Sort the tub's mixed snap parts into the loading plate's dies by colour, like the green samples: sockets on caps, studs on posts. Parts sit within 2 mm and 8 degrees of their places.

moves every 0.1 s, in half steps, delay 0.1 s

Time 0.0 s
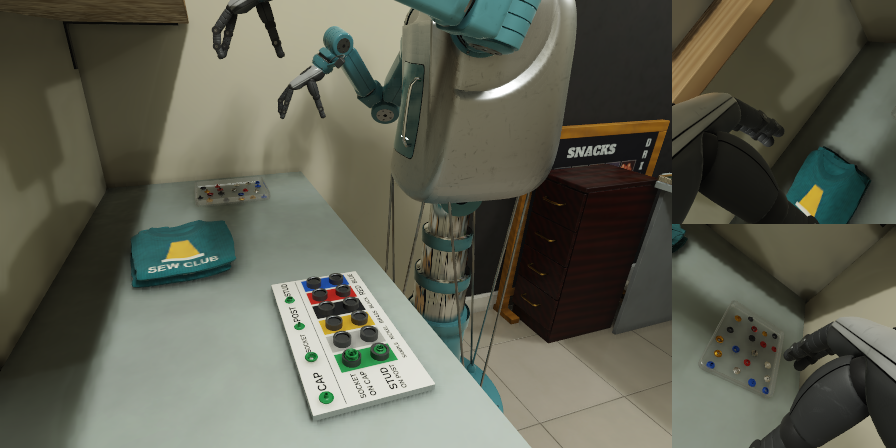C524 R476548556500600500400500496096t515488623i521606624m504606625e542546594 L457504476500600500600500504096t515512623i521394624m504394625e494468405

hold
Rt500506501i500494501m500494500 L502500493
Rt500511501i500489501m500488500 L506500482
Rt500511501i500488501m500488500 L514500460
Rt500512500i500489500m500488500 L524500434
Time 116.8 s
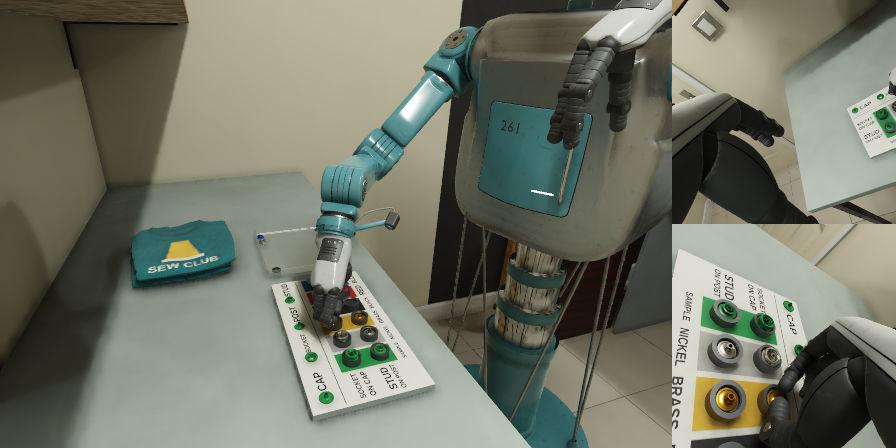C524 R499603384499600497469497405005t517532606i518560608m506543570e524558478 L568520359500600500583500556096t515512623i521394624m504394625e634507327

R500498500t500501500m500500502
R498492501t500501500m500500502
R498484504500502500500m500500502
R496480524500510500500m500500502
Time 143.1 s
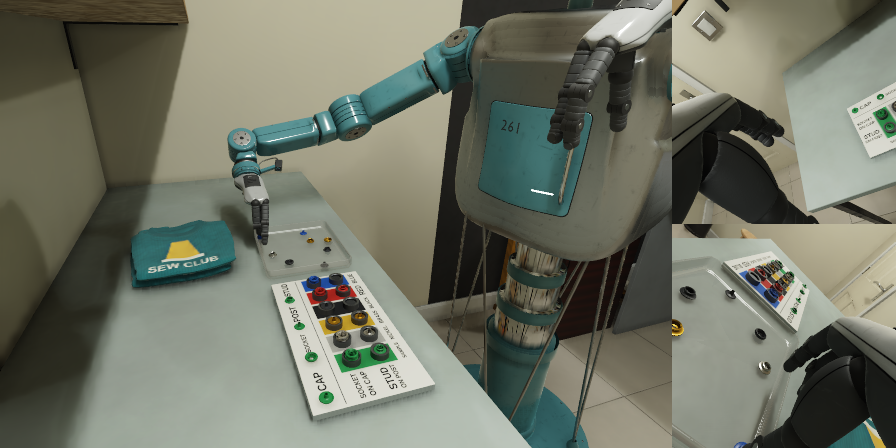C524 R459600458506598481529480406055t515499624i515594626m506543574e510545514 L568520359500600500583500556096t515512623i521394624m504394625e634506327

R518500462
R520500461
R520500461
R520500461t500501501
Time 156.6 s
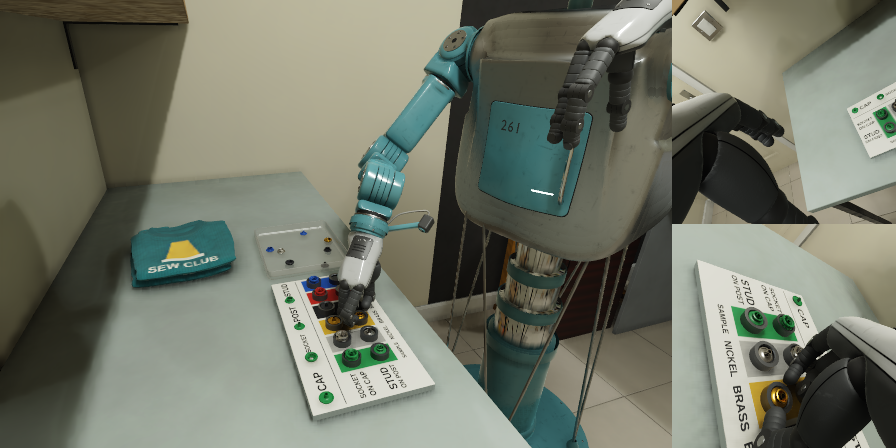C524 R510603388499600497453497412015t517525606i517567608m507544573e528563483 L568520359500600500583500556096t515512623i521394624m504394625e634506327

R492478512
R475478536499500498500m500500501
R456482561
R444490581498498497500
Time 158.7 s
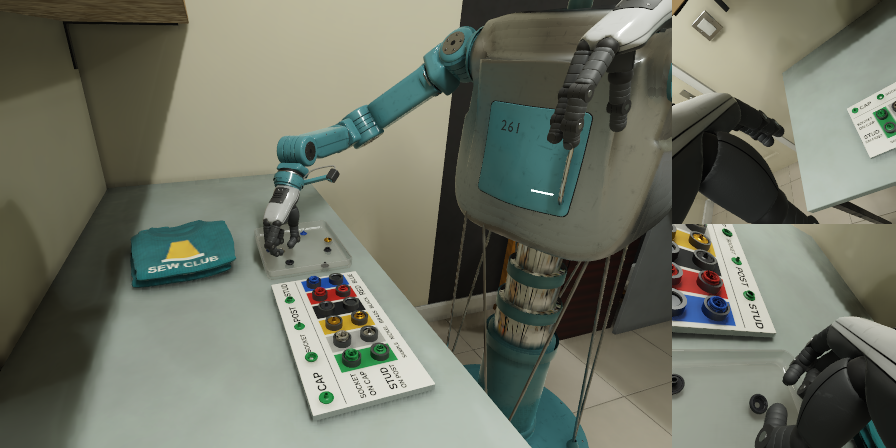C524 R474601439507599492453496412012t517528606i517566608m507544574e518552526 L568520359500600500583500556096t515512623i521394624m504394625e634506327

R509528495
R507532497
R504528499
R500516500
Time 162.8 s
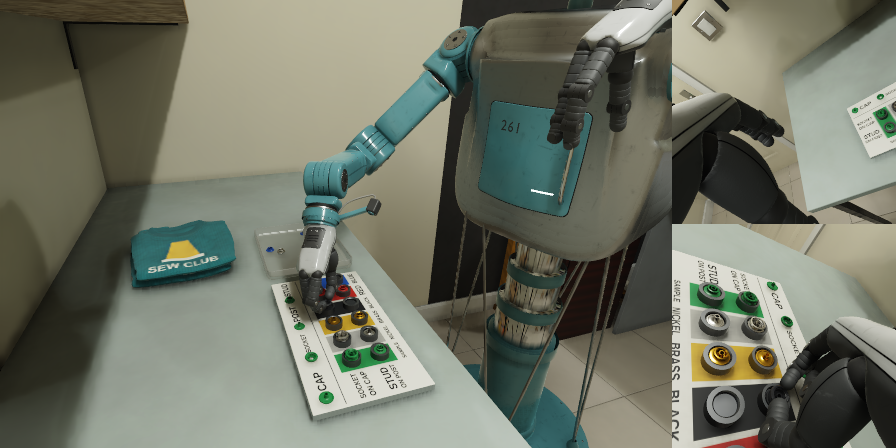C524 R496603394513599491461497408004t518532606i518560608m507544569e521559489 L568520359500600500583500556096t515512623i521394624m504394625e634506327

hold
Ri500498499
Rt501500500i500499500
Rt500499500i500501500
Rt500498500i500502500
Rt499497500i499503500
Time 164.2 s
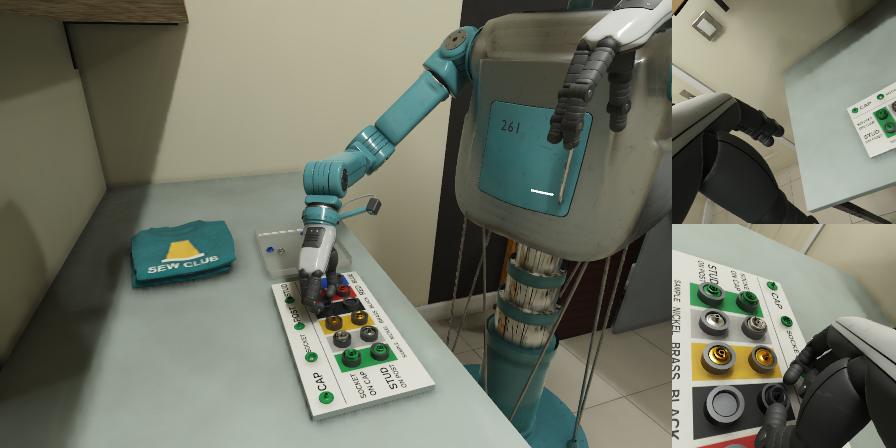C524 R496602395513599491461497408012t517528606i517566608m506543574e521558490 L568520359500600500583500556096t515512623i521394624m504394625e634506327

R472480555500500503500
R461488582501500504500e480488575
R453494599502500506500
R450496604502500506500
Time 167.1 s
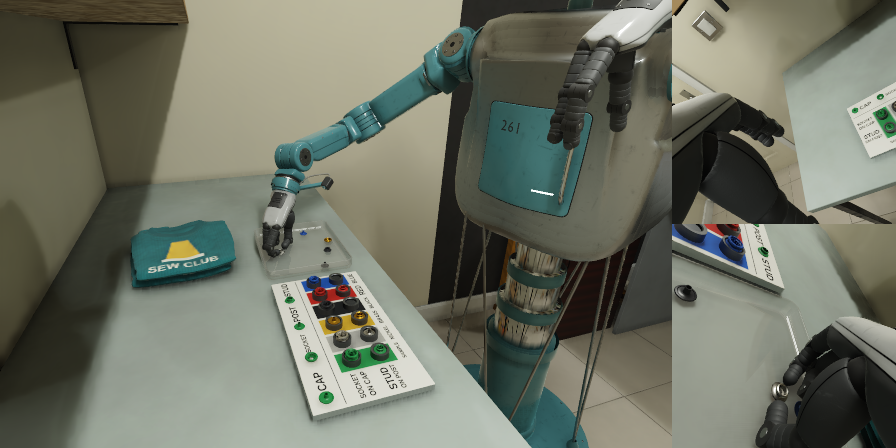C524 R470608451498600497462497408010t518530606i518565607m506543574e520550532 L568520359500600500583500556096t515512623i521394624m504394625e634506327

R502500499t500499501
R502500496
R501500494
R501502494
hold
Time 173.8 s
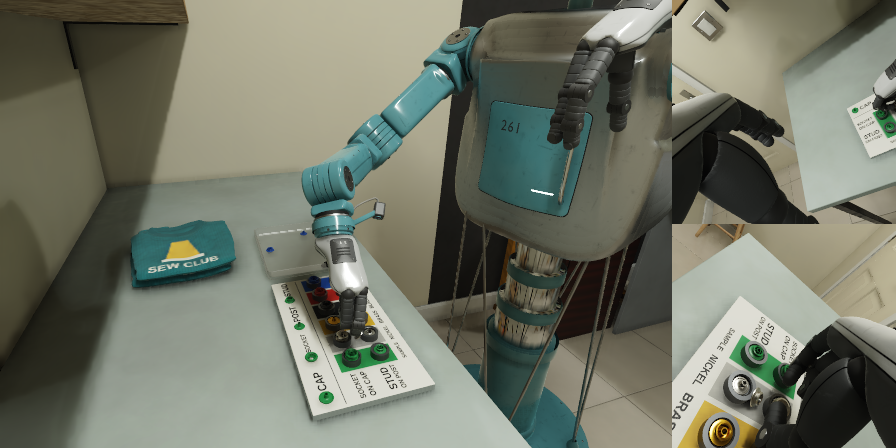C524 R506599376501600496516496401011t518529607i517565608m506543574e522549468 L568520359500600500583500556096t515512623i521394624m504394625e634506327

R501490502500506500500
R504480505500514500500
R504478505500518500500
R504482505500516500500
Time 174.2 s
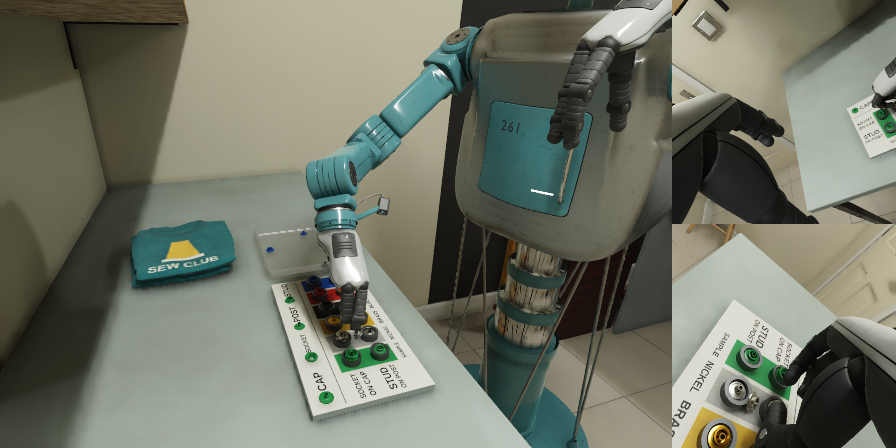C524 R506595377500600496508496400011t518529607i517565608m506543574e521550471 L568520359500600500583500556096t515512623i521394624m504394625e634506327

R504490502500510500500
hold
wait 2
Rt500499501i500501502
Rt500493509i498509511
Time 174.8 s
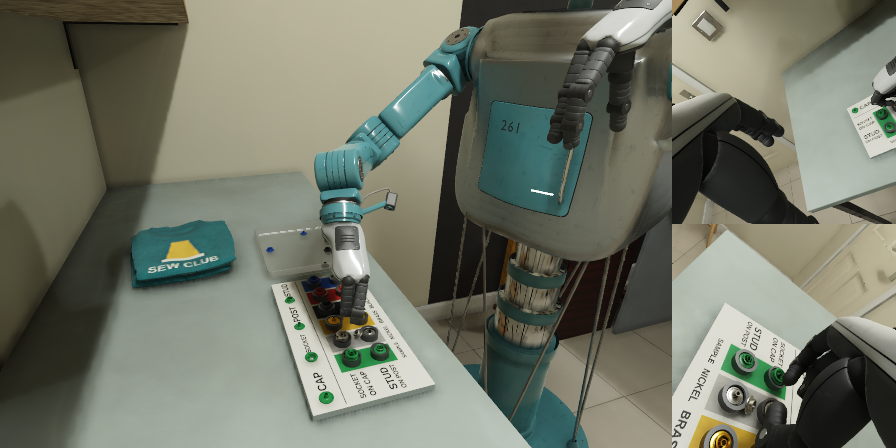C524 R507594377500600496504496400011t517529607i517566609m506543574e521550472 L568520359500600500583500556096t515512623i521394624m504394625e634506327

Rt501482516i497524516
Rt500470515i498532512
Rt500470508i500525504
Rt499479501
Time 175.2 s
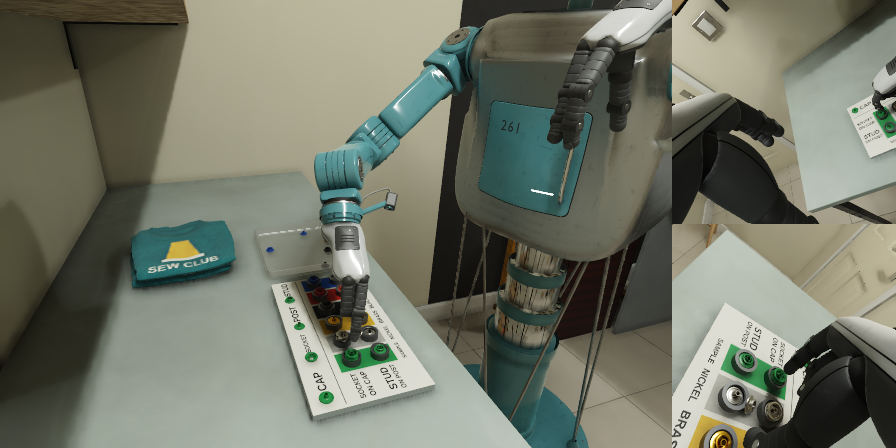C524 R507594377500600496504496400057t518499625i514599625m506543574e521550472 L568520359500600500583500556096t515512623i521394624m504394625e634506327

Rt498490499i501506499
Rt498495498
hold
Rt499499500
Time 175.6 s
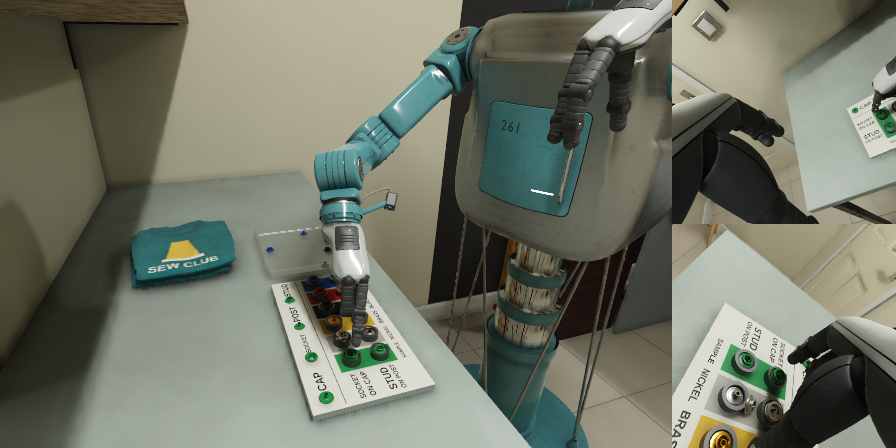C524 R507594377500600496504496400072t516488623i515605624m506543574e521550472 L568520359500600500583500556096t515512623i521394624m504394625e634506327

Rt500508502i500495502
Rt500514502i500490502
Rt500514501i500489501
Ri500488500
Ri500490500
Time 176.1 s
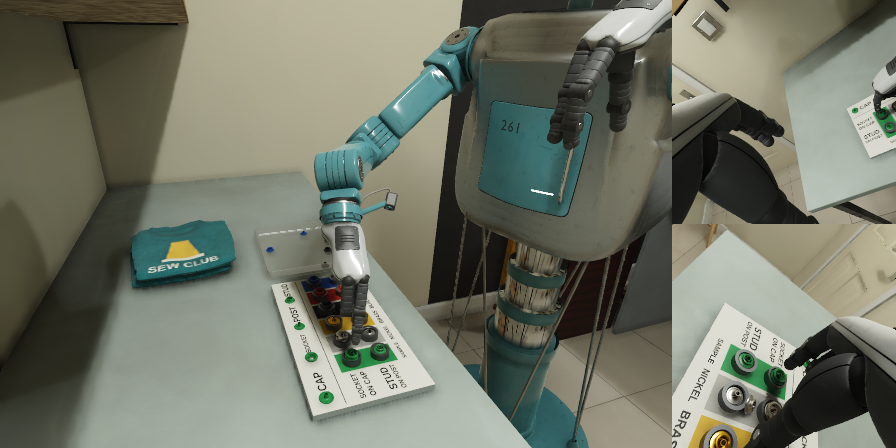C524 R507594377500600496504496400053t515501625i515593626m506543574e521550472 L568520359500600500583500556096t515512623i521394624m504394625e634506327

Ri500489500
Rt500501498i500489500
Rt500507499i500490499
Rt500511500i500488500
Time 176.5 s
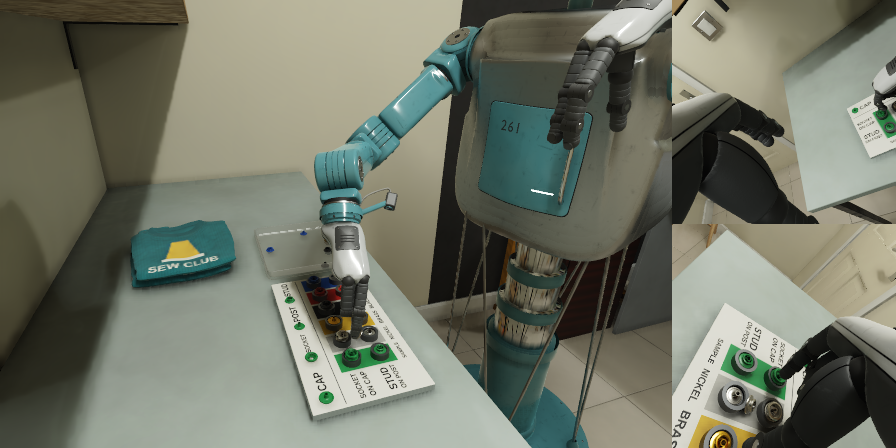C524 R507594377500600496504496400041t516505625i515579626m506543574e521550472 L568520359500600500583500556096t515512623i521394624m504394625e634506327

Rt500511500i500488500
Rt500511500i500489500
Rt500510500i500494500
Rt500510500i500497500
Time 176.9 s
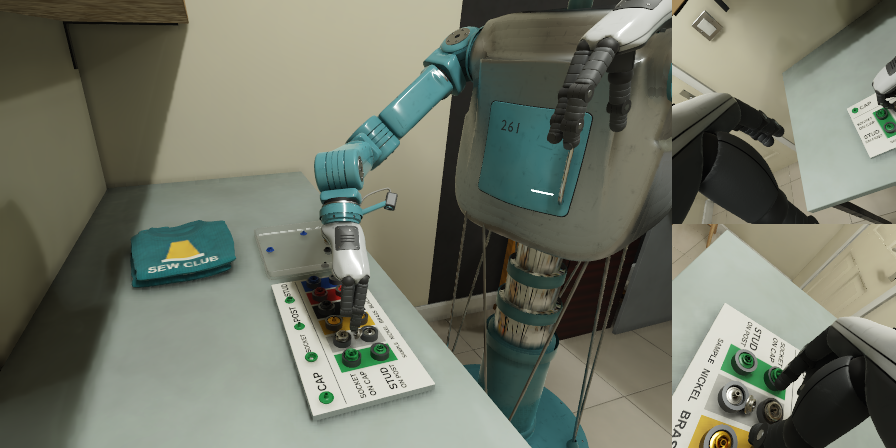C524 R507594377500600496504496400021t515519624i516565626m506543574e521550472 L568520359500600500583500556096t515512623i521394624m504394625e634506327

hold
Rt500507498i501490497m500500499
Rt500501500i500499500m499500500
Rt500502500i500499500
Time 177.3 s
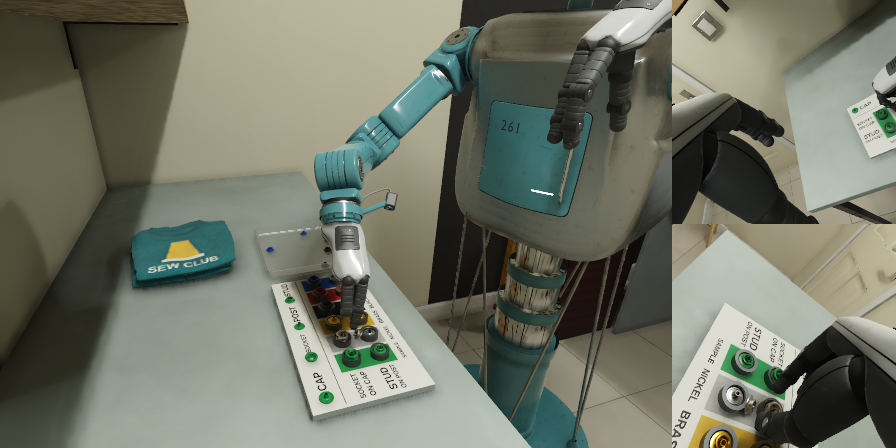C524 R507594377500600496504496400008t516528624i516559624m506543574e521550472 L568520359500600500583500556096t515512623i521394624m504394625e634506327

Rt500511497i501491497m500500498
Rt499501500i499503500m501500500
Rt500499501m500500501
Rt500496502
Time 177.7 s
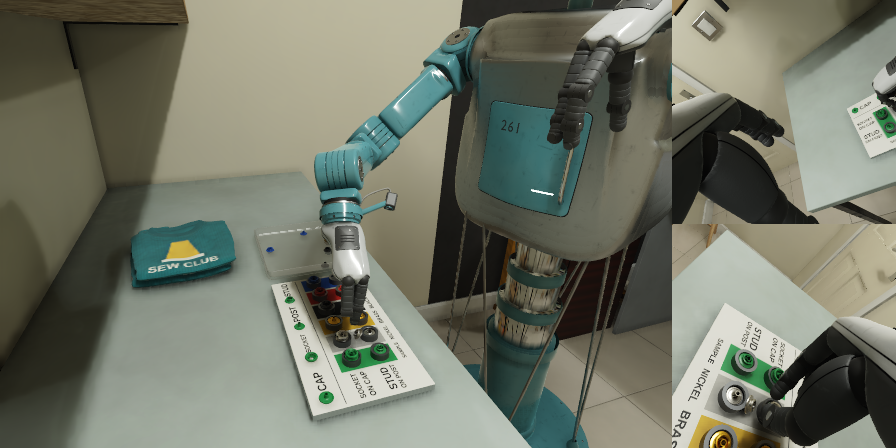C524 R507594377500600496504496400003t515533623i516558624m506543573e521550472 L568520359500600500583500556096t515512623i521394624m504394625e634506327

hold
hold
hold
R503508500
R506518501
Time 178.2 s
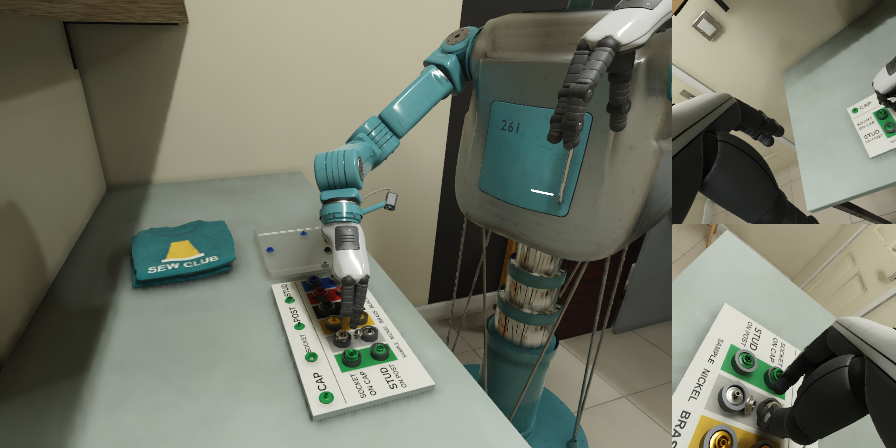C524 R507594377500600496504496400008t515530625i515563625m506544575e521551472 L568520359500600500583500556096t515512623i521394624m504394625e634506327

R506528501
R504530499
R503524500
R502514499
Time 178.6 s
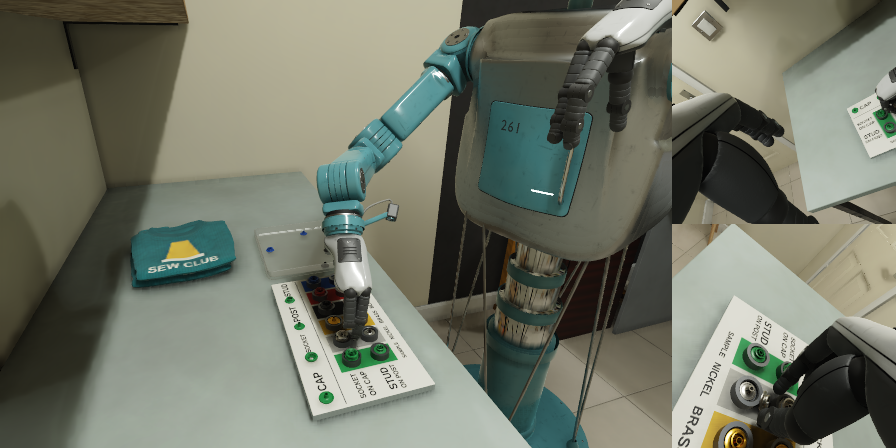C524 R508600377500600496504496400008t515530625i515563625m506544575e523552472 L568520359500600500583500556096t515512623i521394624m504394625e634506327

R500506500
hold
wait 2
Rt500506500i500497501
hold
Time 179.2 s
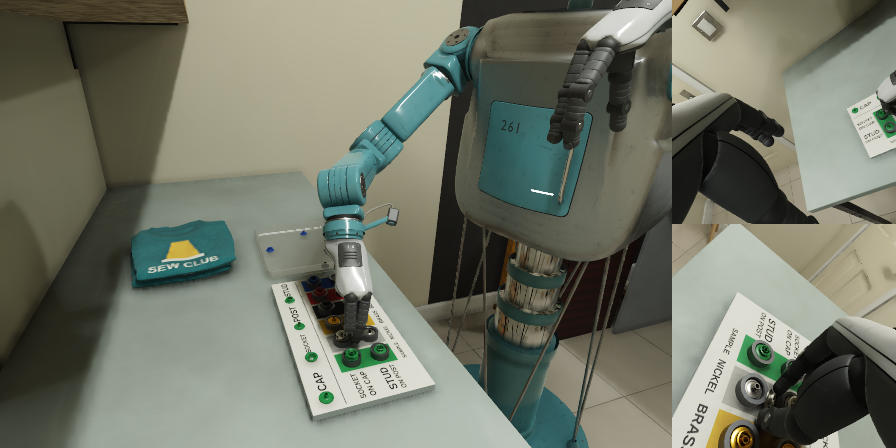C524 R508601377500600496504496400008t515530625i515563625m506544575e523553472 L568520359500600500583500556096t515512623i521394624m504394625e634506327

Rt500506500i501495500
Rt500506500i501493500
Rt500503499i500495499m500500499
Rt500504498i500495498m500500497
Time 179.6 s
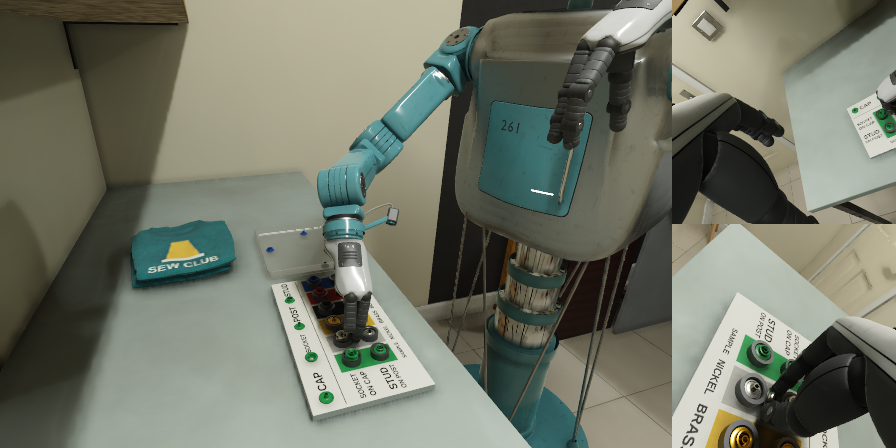C524 R508601377500600496504496400001t515535625i516559627m506544575e523553472 L568520359500600500583500556096t515512623i521394624m504394625e634506327

Ri501496498
Rt501507499i501495499m500500497
R503496500m500500497
R503488500t502505499m500500497
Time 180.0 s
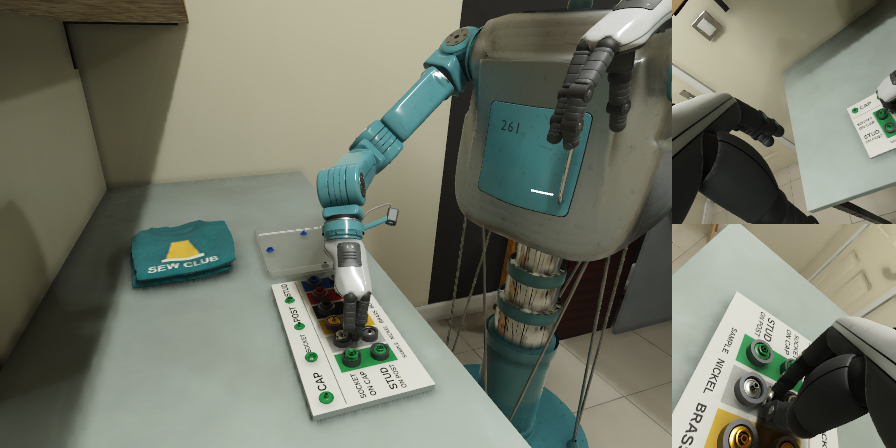C524 R508601377500600496504496400000t514538624i516557626m506544571e523553472 L568520359500600500583500556096t515512623i521394624m504394625e634506327

R502482499
R502476499t501502499i501495499
R500476500
R498482501i500498499
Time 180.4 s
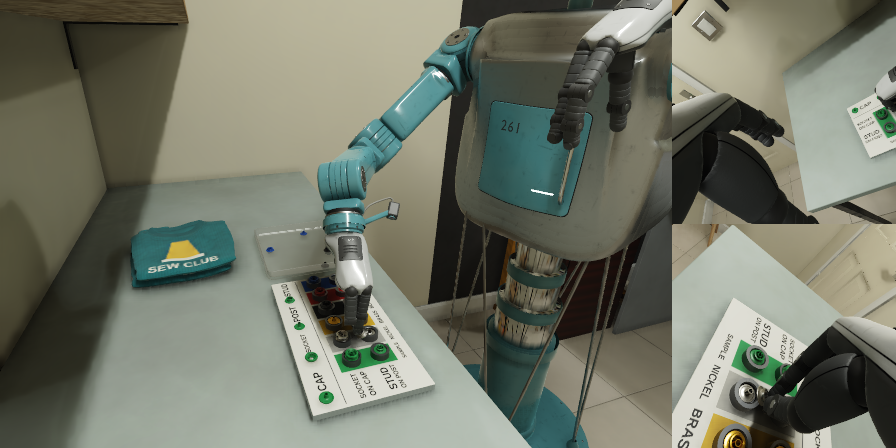C524 R508597377500600496504496400000t516541623i517553625m506544569e522551472 L568520359500600500583500556096t515512623i521394624m504394625e634506327

R498490501t500502500i500498499
hold
hold
R500500500
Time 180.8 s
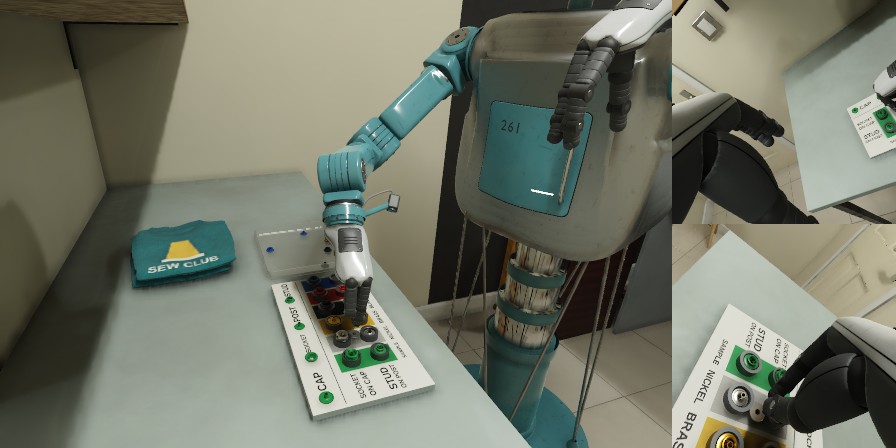C524 R508595377500600496504496400000t516541624i517553625m506544569e521551472 L568520359500600500583500556096t515512623i521394624m504394625e634506327

Rt500499500i500503501
Rt499486503i498518504m500500501
Rt500473504i498529503m500500502
Rt500458500i498541498m500499504
Rt501465497i500531496m500499504
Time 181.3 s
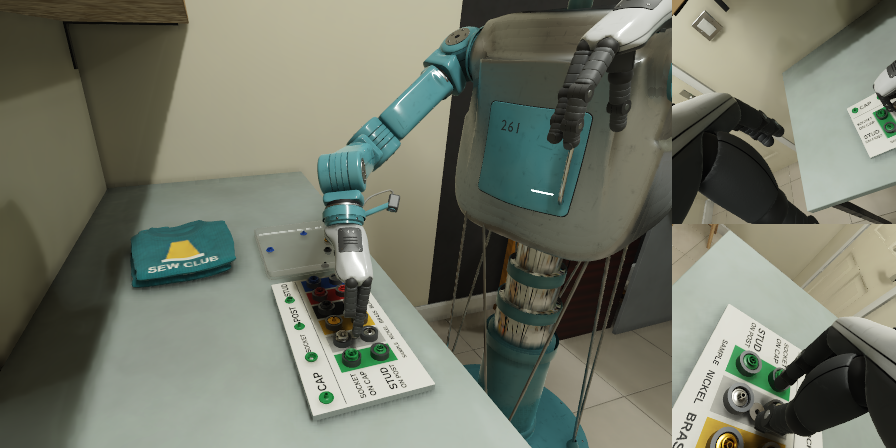C524 R508595377500600496504496400033t515514628i515581629m506543571e521551472 L568520359500600500583500556096t515512623i521394624m504394625e634506327

Rt500473495i501521496m500500502
Ri501512497m500501502
Ri501508497
Ri500507498
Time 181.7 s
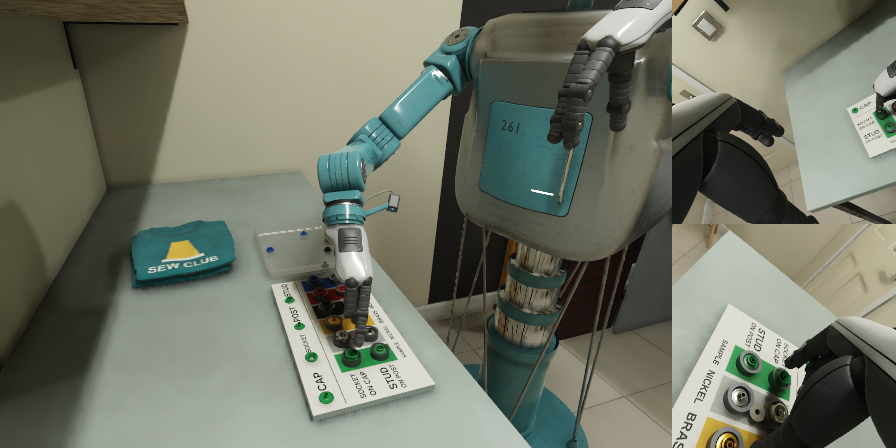C524 R508595377500600496504496400069t515488623i515602625m506544574e521551472 L568520359500600500583500556096t515512623i521394624m504394625e634506327

hold
Rt500509502i500496501
R500500500500498500500t500514501i500489501
R500500500500496500500t500515499i500488500
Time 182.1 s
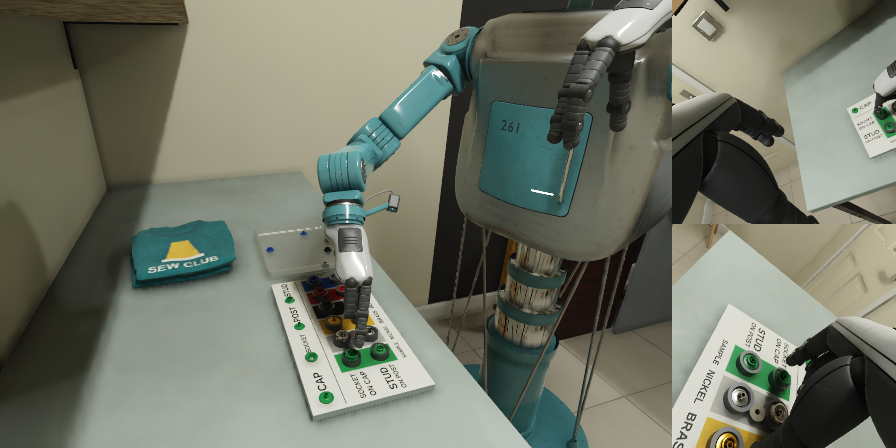C524 R508595377500600496504496400060t515496625i516597626m506544575e521551472 L568520359500600500583500556096t515512623i521394624m504394625e634506327

R499500498500494500500t500511494i500492497
R499500498500494500500t500511488i500491490
R497498500501492502500t500511485i500488483
R497500500503492500500t501510488i501489485
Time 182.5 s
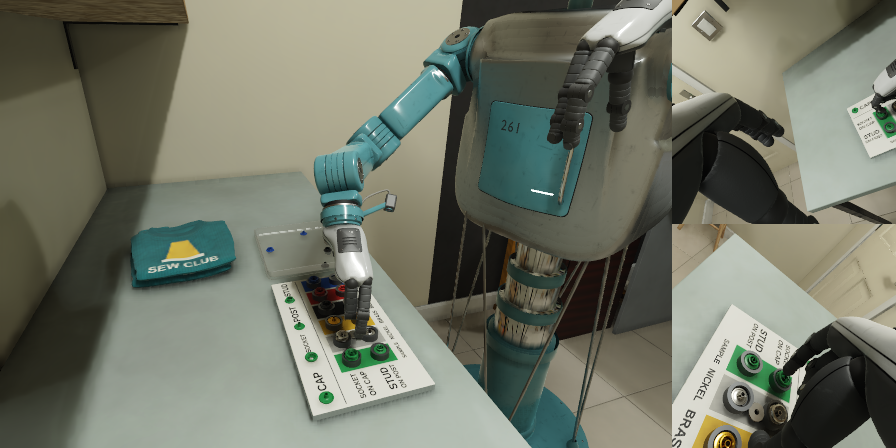C524 R508595377500600496509496400035t516513613i516581615m506544575e521550471 L568520359500600500583500556096t515512623i521394624m504394625e634506327

R497500500502494499500t501512493i501491492
R497500500500494500500t501510497i501490498
R496500501500492500500t500504499i500495500
R497500500501492502500i500495500
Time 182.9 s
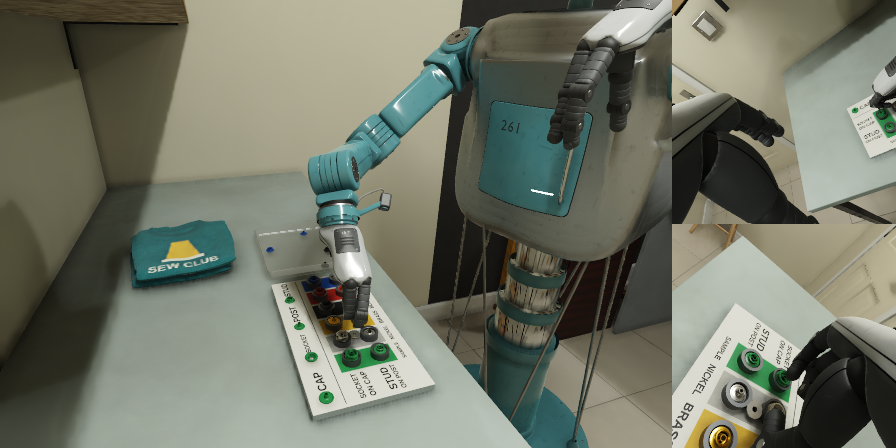C524 R507595377500600497514497401018t517524606i517570608m506544575e521549470 L568520359500600500583500556096t515512623i521394624m504394625e634506327

R497500500503492500500i500497500
R497500500502492499500
R497500500500492500500t501503500i500498500
R497500500500494500500t501504500
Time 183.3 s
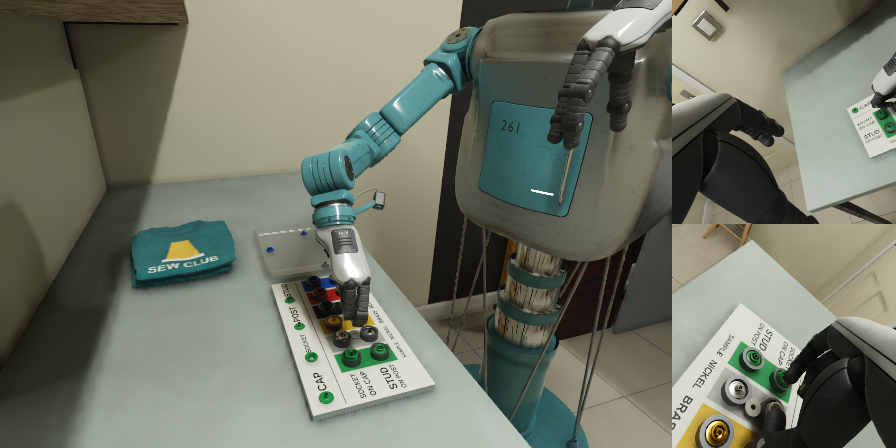C524 R506595377500600498520498402017t517524606i517567608m506544575e521548468 L568520359500600500583500556096t515512623i521394624m504394625e634506327

R497500500501494502500t500501500i500498499
R497500500501492502500i500499500
R499500498502492499500t500501500i500499500
R499500498502494499500t501505499i501495499m500500498
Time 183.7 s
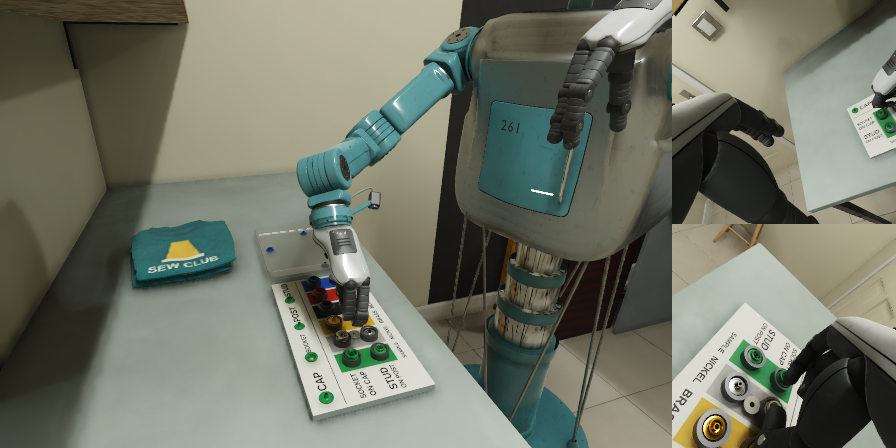C524 R506595377500600499525499403014t517526606i517566608m506544574e521546467 L568520359500600500583500556096t515512623i521394624m504394625e634506327

R497500500501494502500t501500500i500501500m500499500
R498500501501494502500t500500501i500501500
R500500500500494500500m500500501
R500502500500496500500
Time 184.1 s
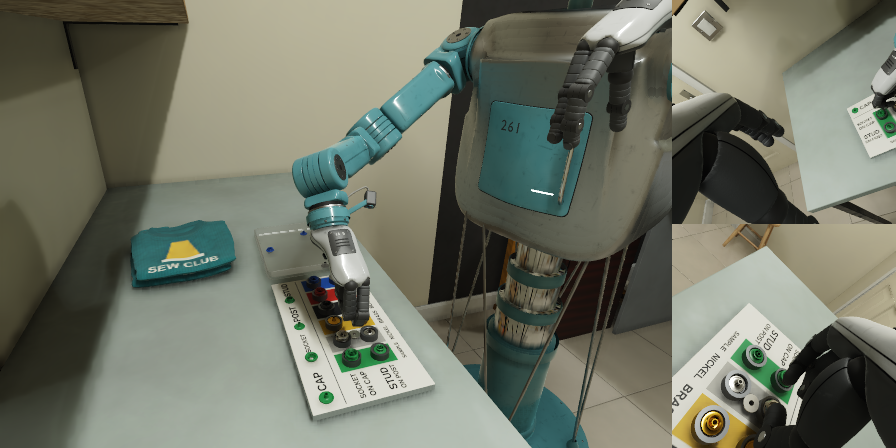C524 R506595377500600500529500404012t517527607i518566607m506543574e521545466 L568520359500600500583500556096t515512623i521394624m504394625e634506327

R500508500
R500514500t500500499
R500516500
R500512500
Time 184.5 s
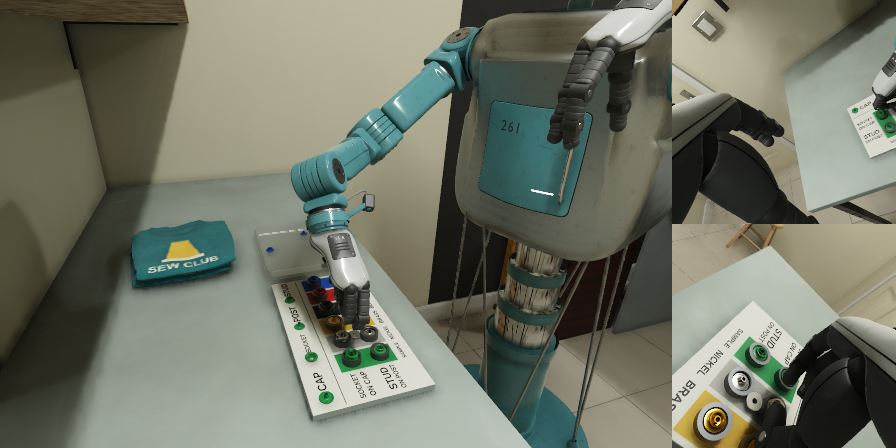C524 R505597377500600500530500405012t517527606i518566607m506543574e521546465 L568520359500600500583500556096t515512623i521394624m504394625e634506327

hold
R500502500
hold
hold
R504508502
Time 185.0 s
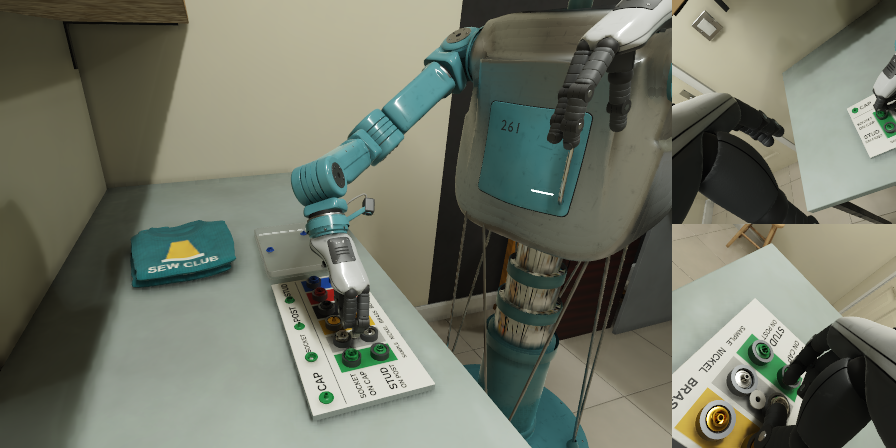C524 R505598377500600500530500405012t517528606i518566607m506543574e522546465 L568520359500600500583500556096t515512623i521394624m504394625e634506327

R508518501
R508530501
R506532501
R504526502
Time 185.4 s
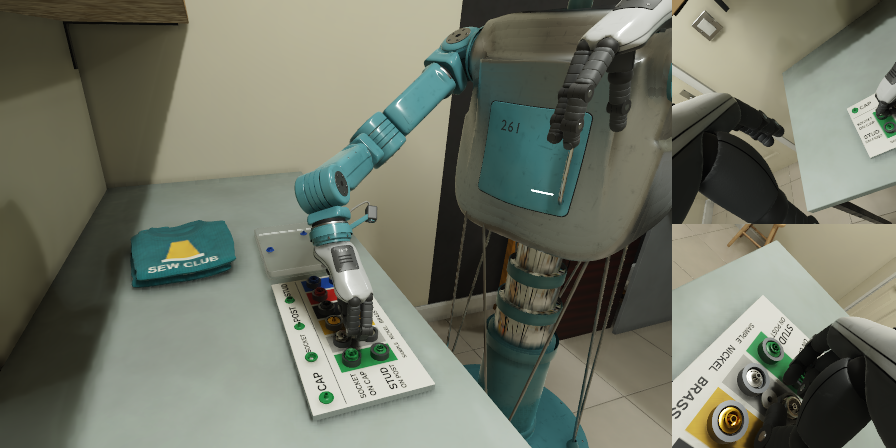C524 R507603377500600500530500405012t517528606i518566607m506543574e523548465 L568520359500600500583500556096t515512623i521394624m504394625e634506327

R501516502
R500508500
hold
hold
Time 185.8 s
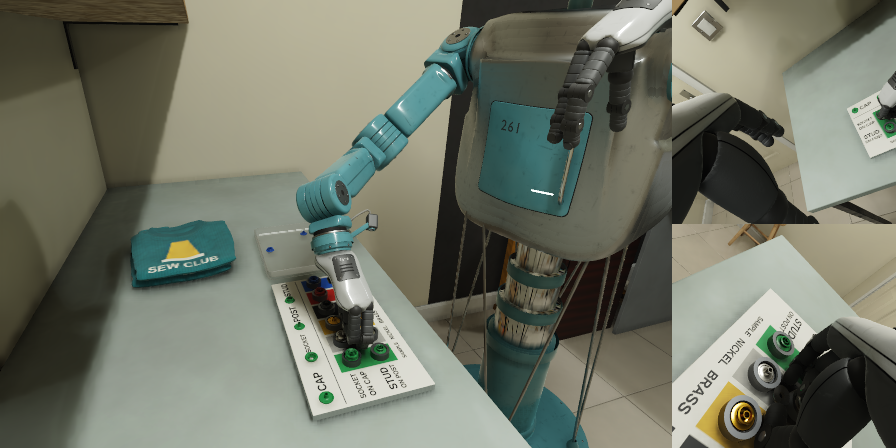C524 R507605377500600500530500405012t517527606i518566607m506543574e524548465 L568520359500600500583500556096t515512623i521394624m504394625e634506327

R500500500
Rt500502500i500498500
Rt500505500i500495500
hold
Ri501495500
Rt500502500i501495500
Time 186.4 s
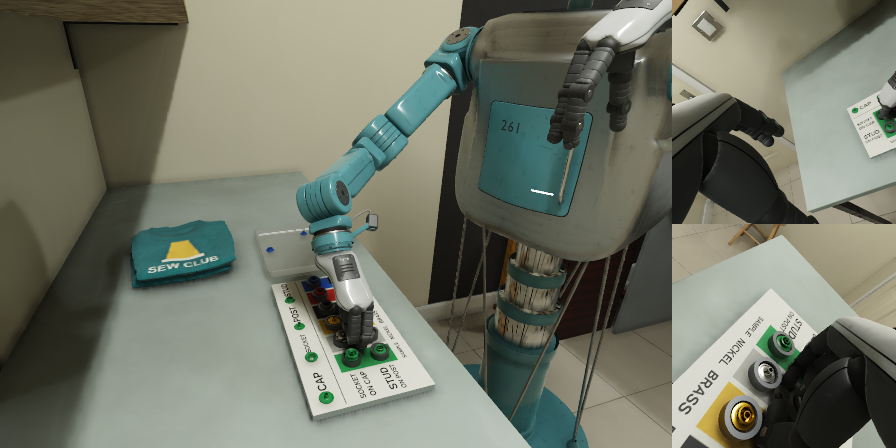C524 R507605377500600500530500405006t518531606i518561608m506543574e524548465 L568520359500600500583500556096t515512623i521394624m504394625e634506327

Rt500502500i501495500
Rt500499499i500499499m500500499
Rt500500499m500500497
R500500500t500503499i500498499
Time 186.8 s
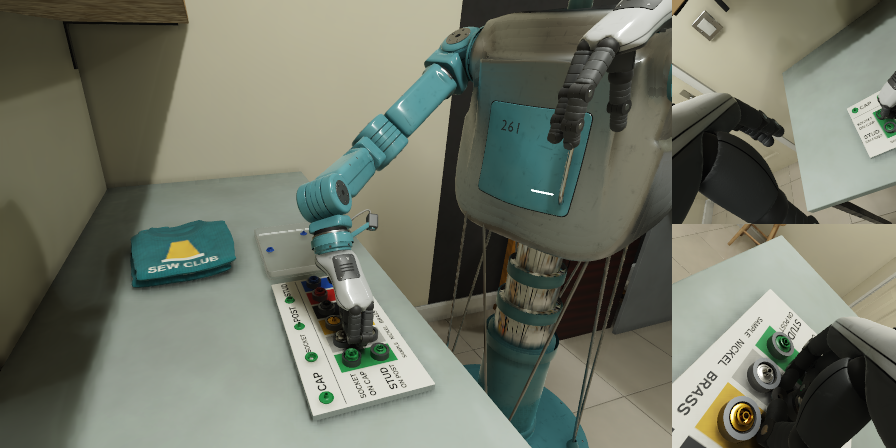C524 R507605377500600500530500405005t518531606i519559607m506543573e524548465 L568520359500600500583500556096t515512623i521394624m504394625e634506327

R500488500m500500497
R499476506m500500497
R498468532i500497499
R497468564t500501499m500500498
